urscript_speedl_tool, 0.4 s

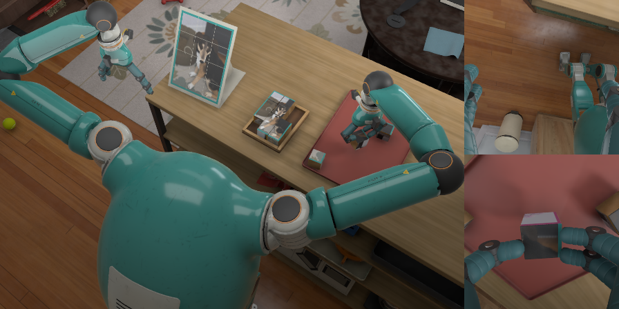R 329 1114 732, 0 100 0, 92 0 40, 33, tips 0 -25 130, 12 25 131, -12 25 131. L -343 947 829, 0 100 0, 90 0 -43, 126, tips 0 75 145, 12 -74 147, -12 -74 147. Base. Camera 1191, -4 85 52, 100 5 0

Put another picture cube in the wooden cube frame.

speedl(in_tool([0.170, -0.148, -0.037, -0.01, -0.01, 1.05]), a=5) # right
rq_move(217) # right
set_thumb([0.000, 0.000, 0.000]) # right
set_index([0.000, 0.000, 0.000]) # right
set_middle([0.000, 0.000, 0.000]) # right
speedl(in_tool([0.000, 0.000, 0.000, 0.00, 0.00, 0.00]), a=5) # left
rq_move(0) # left
set_thumb([0.000, 0.000, 0.000]) # left
set_index([0.000, 0.000, 0.000]) # left
set_middle([0.000, 0.000, 0.000]) # left
set_base([0.000, 0.000, 0.000])
